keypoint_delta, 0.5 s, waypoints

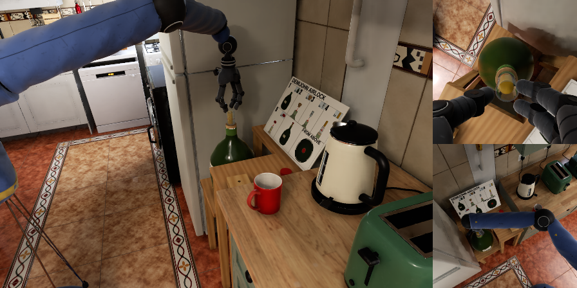R 27 512 1221, -1 100 0, 73 0 68, 28, tips 0 -26 177, 15 25 179, -15 24 178. Base. Camera 716, -3 50 87, 100 6 0

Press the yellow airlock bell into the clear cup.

R499487500497500496504500502t500499500i500501499m500501500 B500500500
